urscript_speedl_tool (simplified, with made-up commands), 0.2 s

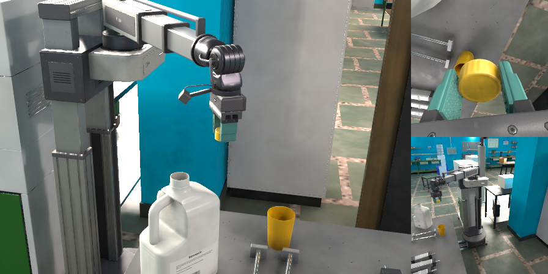R 57 471 1133, 0 100 0, -28 0 96, 46. Base. Camera 773, 1 39 92, 100 -2 0

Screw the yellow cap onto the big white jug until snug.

speedl(in_tool([0.092, -0.083, 0.000, 0.00, 0.00, -0.54]), a=5)
rq_move(157)
set_base([0.000, 0.000, 0.00])
